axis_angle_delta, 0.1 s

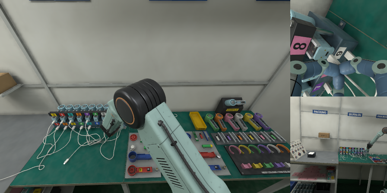R 611 80 97, 64 -30 -71, -63 32 -70, 0, tips 0 -6 131, 8 4 133, -7 4 133. Base. Camera 50 169 731, 71 -38 -59, -47 -88 0

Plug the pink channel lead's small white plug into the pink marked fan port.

position: 0.3 0.0 -0.2; rotation: 0.47 0.88 0.00 0.5; thumb: 0.0 0.4 -0.3; index: -0.9 -0.5 -0.7; middle: 0.9 -0.5 -0.7
